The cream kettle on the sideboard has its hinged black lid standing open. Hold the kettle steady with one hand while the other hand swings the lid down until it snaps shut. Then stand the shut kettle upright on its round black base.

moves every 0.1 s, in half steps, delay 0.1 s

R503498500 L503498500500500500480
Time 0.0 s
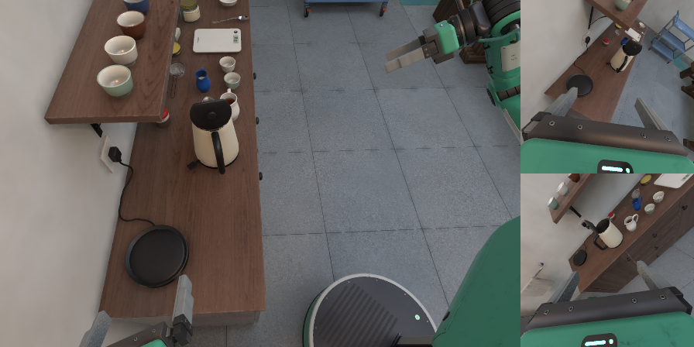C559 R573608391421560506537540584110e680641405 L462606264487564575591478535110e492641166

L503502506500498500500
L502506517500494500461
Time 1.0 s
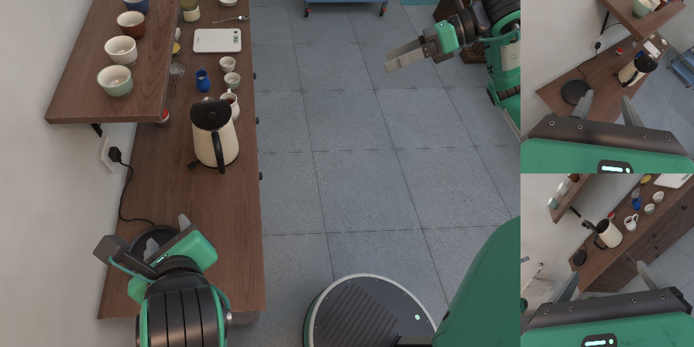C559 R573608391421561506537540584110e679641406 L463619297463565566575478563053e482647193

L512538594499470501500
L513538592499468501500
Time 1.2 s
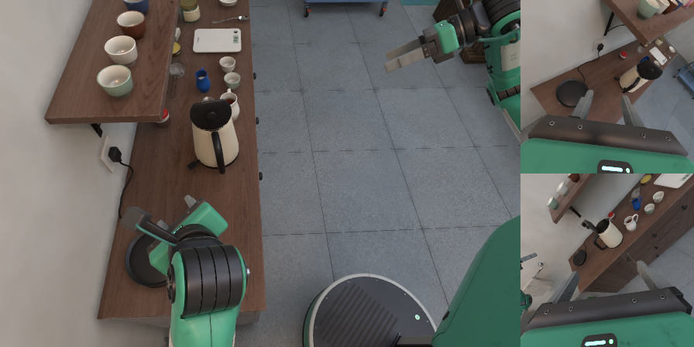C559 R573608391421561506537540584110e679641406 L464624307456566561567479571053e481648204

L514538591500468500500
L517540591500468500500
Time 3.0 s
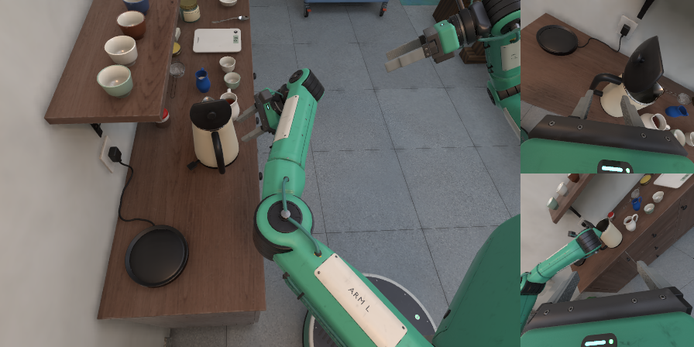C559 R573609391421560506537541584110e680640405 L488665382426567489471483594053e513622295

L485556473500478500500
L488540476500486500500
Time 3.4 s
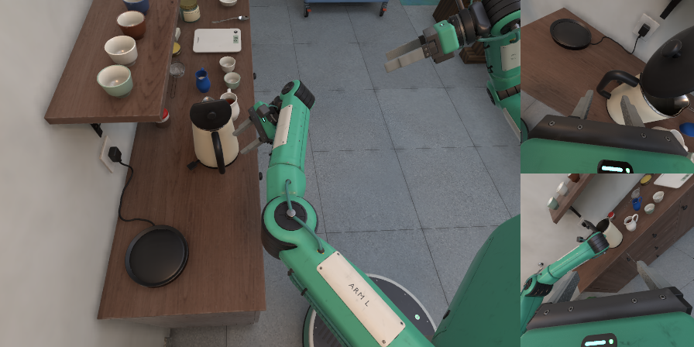C559 R573608391421560506537541584110e680641406 L486675378428566481460483590053e514627296

L502498496
hold
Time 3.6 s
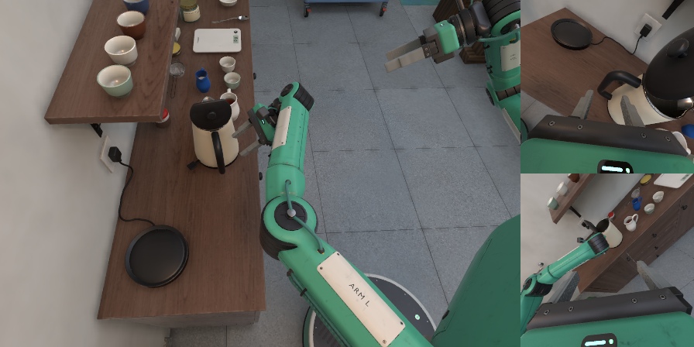C559 R573608391421560506537541584110e679641406 L486675378428566481460483590053e514627296

hold
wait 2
L499496493
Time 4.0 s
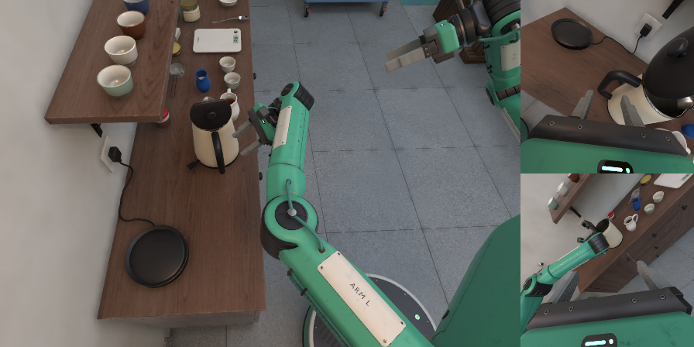C559 R573608391421560506537541584110e679641406 L486675378428567481460483590053e514627296

hold
hold
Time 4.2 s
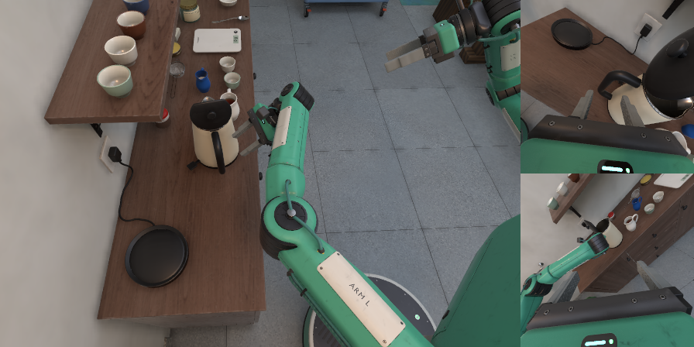C559 R573608391421560506537541584110e679641406 L486675377428567481460483590053e514627295

hold
L493504493
L485512490
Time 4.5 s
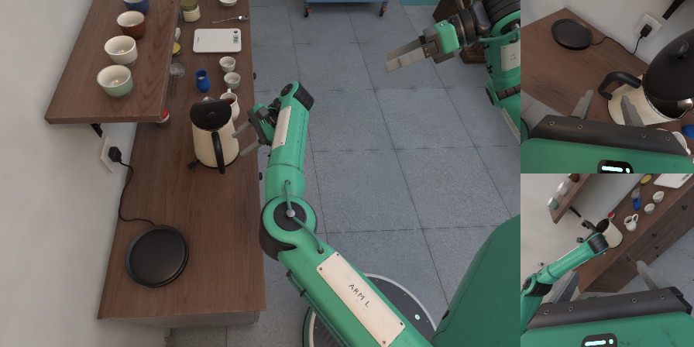C559 R573608391421560506537541584110e679641406 L486675377428567481460483590053e514627295

L472524485
L464532482
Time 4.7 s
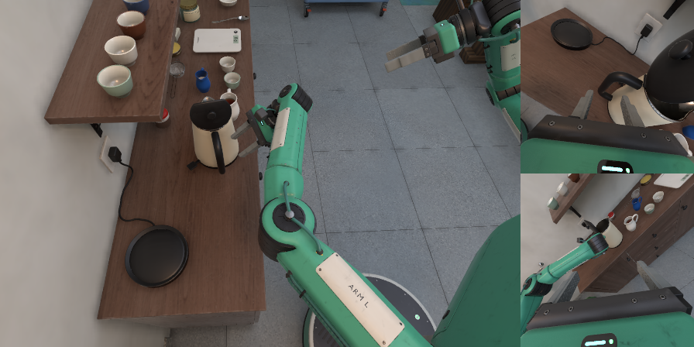C559 R573608391421560506537541584110e679641406 L484677376428567481460483590053e512628294

L460536480
L462534483
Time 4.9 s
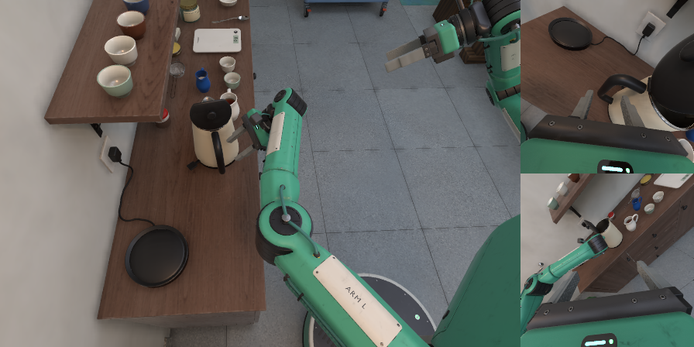C559 R573608391421560506537541584110e679641406 L479680375428567480460483590053e511630293

L465530483
L468528486
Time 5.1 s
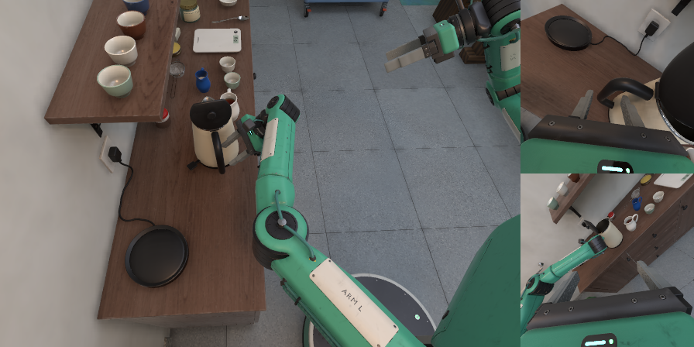C559 R573608391421560506537541584110e679641406 L475684373428567481460483590053e510632292

L468528486
L471528489
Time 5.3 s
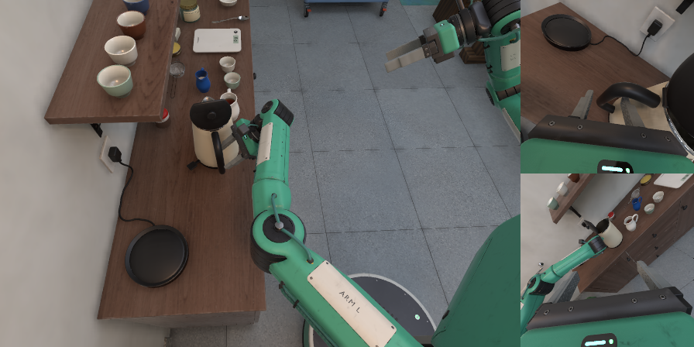C559 R573608391421560506537541584110e679641406 L472687372428567481460483590053e509633291

L476520489
L485512492
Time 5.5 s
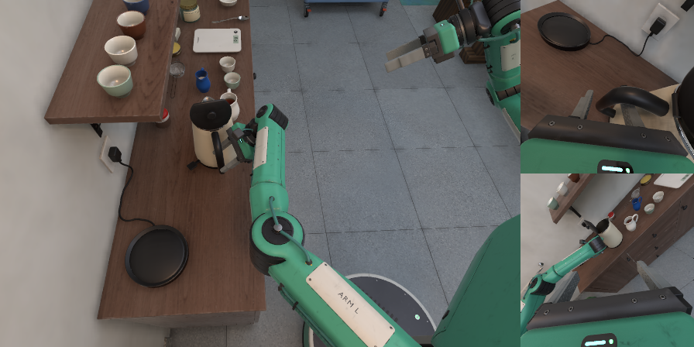C559 R573608391421560506537541584110e679641406 L469690372428567480460483590053e509635290

L492504494
hold
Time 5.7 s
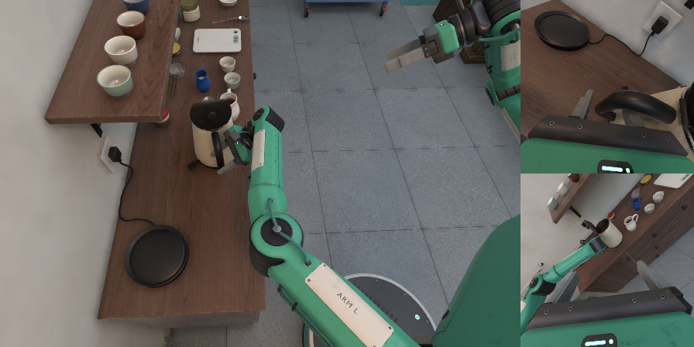C559 R573608391421560506537541584110e679641406 L467692371428567481460483590053e509635290

hold
L502498496501500499460
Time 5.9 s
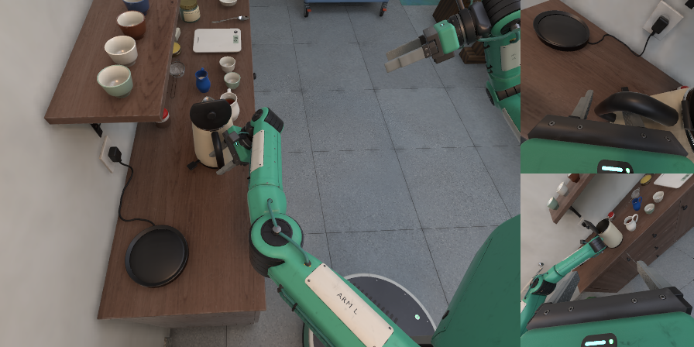C559 R573608391421560506537541584110e679641406 L467692371428567481460483590053e509635290

L502498496501500499460
L500498497500500500460
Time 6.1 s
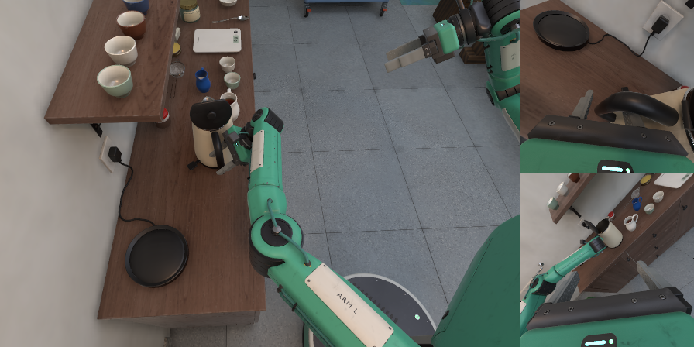C559 R573608391421560506537541584110e679641406 L467692371428567481460483590034e509635290

L500498497500500500490
L501496499503500500490
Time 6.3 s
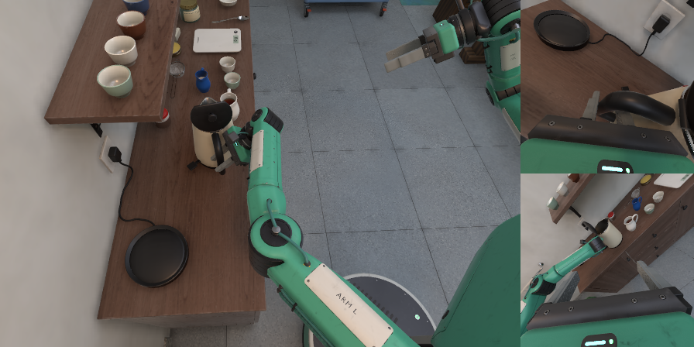C559 R573608391421560506537541584110e679641406 L467692371429567480460484590029e509635291

L501490499504500502490
L501482499
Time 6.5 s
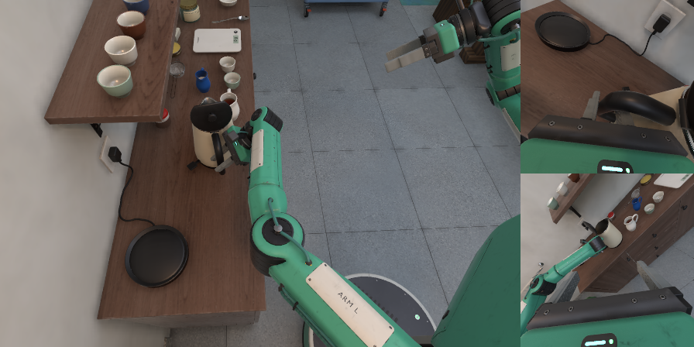C559 R573608391421560506537541584110e679641406 L467692371429567479460485590028e510635291

L500466497
L501450499
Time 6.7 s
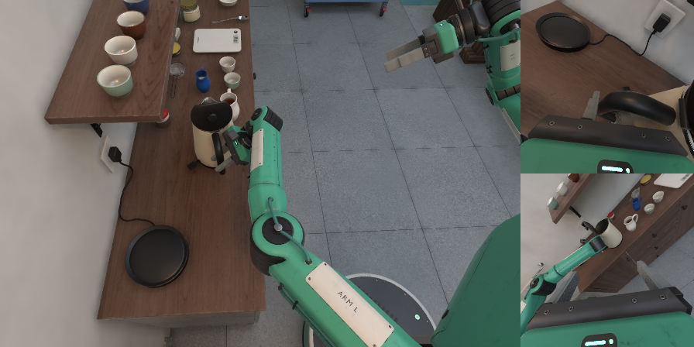C559 R572609392421561506537541584110e679641406 L467691371429567478460488591028e509634291

L503440500
L506438500
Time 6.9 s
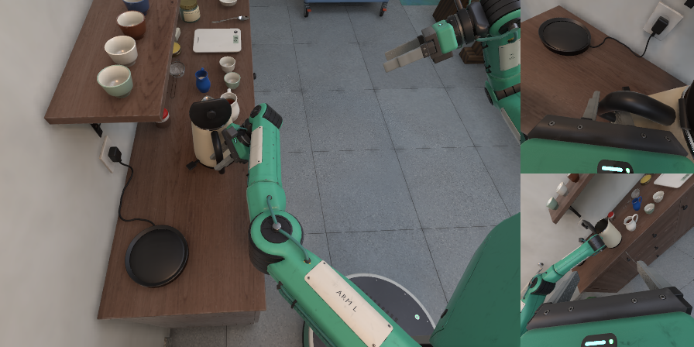C559 R572609391421561506537541584110e679641406 L467687371429567477460488591028e508631290

L503450500
L501466501
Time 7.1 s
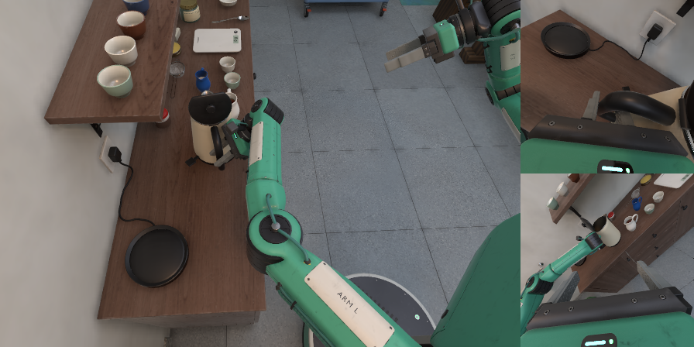C559 R573608391421560506537541584110e680641406 L468681371429567478460488591028e508629290

L500482500
hold
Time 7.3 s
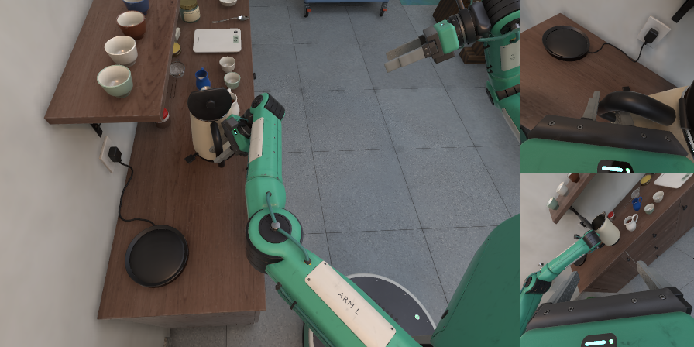C559 R573609391421560506537541584110e679641406 L467680371429567478460487591028e508628290

L501488499513500505500
L503490497515500505500
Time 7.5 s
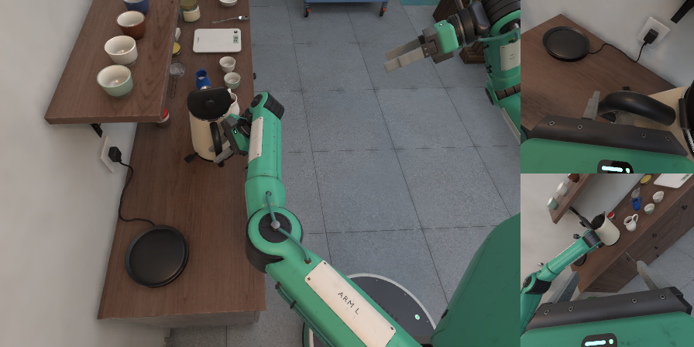C559 R573609392421561506537541584110e679641406 L467679371429567478459487591028e508628290

L503490497515500505500
hold
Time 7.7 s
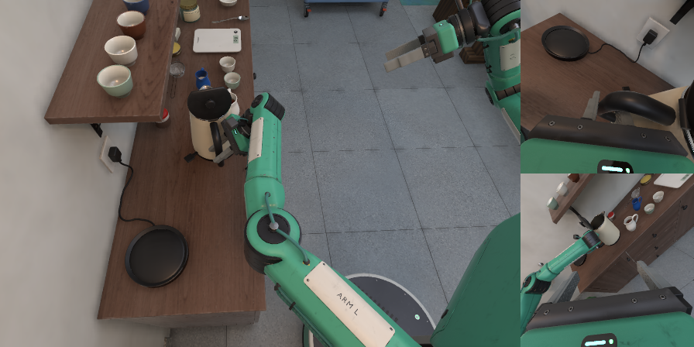C559 R573609391421560506537541584110e679641406 L467679371429567479460485590028e506628289

L503490500511500503500
hold
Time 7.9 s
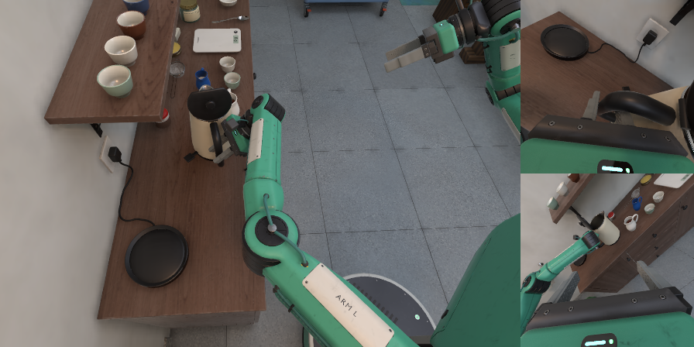C559 R573609391421560506537541584110e679641406 L467679371429567480460484590028e506628289

R500498494500500500460 L501490499
R490498487503498500460 L500490492511502503500
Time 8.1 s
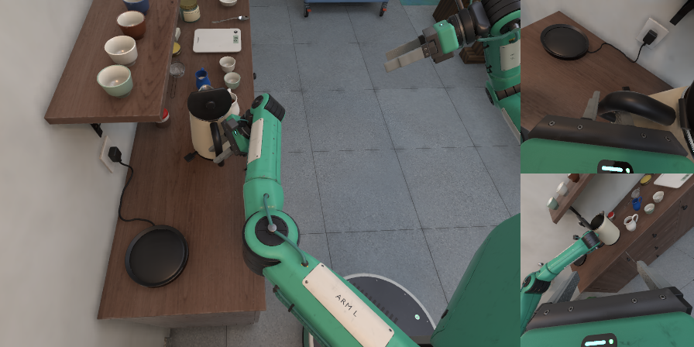C559 R573609392421560506537541584108e679641406 L467679371429567480460484590028e506628289

R475498480504496499460 L499490484
R450498467506494497460 L495490477510506505500
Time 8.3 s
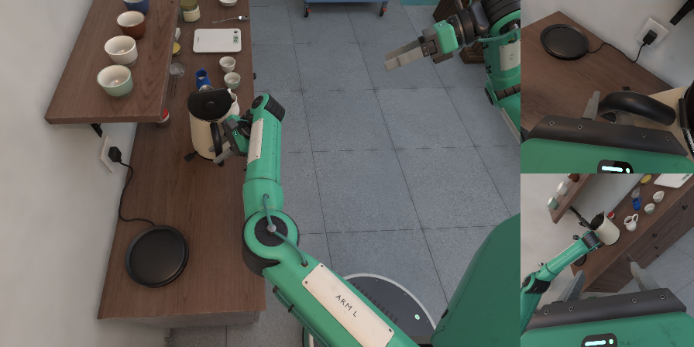C559 R571609391421561506536540584065e676641406 L467679370428567481461483590028e504628287

R429498457507490496460 L494490470508508503500
R414500447509488495463 L491492459508512503500
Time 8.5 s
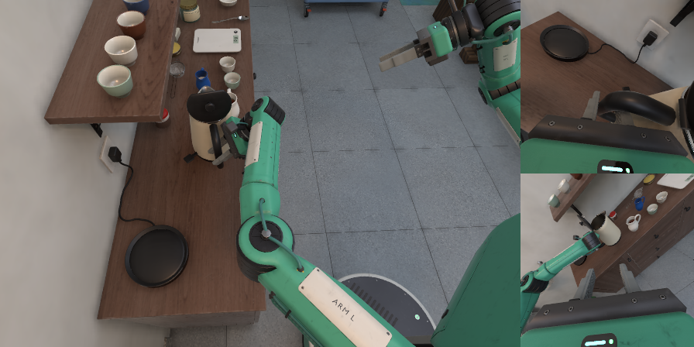C559 R565609387421561505535538586026e667641407 L467679368427566483463483591028e501627283

R407500442510488496500 L490492449507514502500
R403498441510486496500 L489492439507516502500
